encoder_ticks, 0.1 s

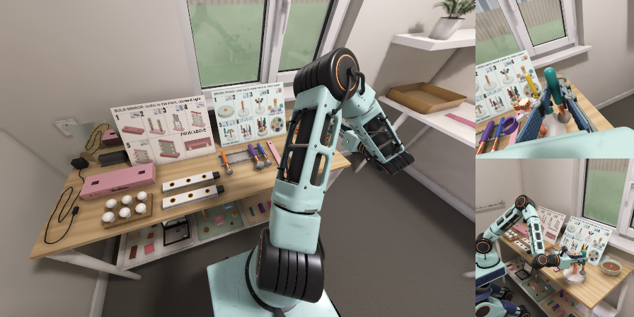R joints 29 46 -57 116 124 91 47, 418 -481 218, 95 -23 -24, -23 -97 1, 21. Torso joints 267. Base. Head -18 47. Camera -4 110 623, 65 -21 -73, -31 -95 0
2379,2572,1403,3364,3460,3081,2578,21,267,0,0,2048,1841,2578

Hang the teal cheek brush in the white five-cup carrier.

2353,2554,1400,3388,3461,3066,2571,0,267,0,0,2048,1842,2579
